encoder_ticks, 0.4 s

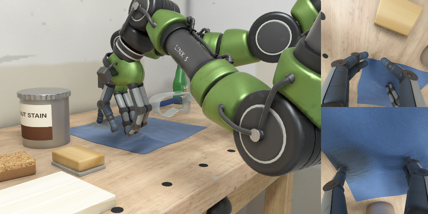R joints -15 46 48 -19 -59 -150, 767 -64 16, 0 0 -100, -99 17 0, 126, tips 0 -74 146, 12 74 147, -12 74 146. L joints -19 18 104 -18 -86 -155, 590 83 66, 0 0 -100, 98 18 0, 28, tips 0 23 145, 12 -22 146, -12 -22 146. Torso joints 623. Camera 95 594 247, 60 -77 -19, -79 -62 2
1874,2571,2600,1836,1379,337,126,0,-74,146,12,74,147,-12,74,146,1833,2257,3227,1840,1071,282,28,0,23,145,12,-22,146,-12,-22,146,623

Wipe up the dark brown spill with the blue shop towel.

1878,2680,2382,1815,1475,376,126,0,-73,146,12,74,146,-12,74,147,1830,2259,3219,1840,1075,282,28,0,23,145,12,-22,146,-12,-22,146,622
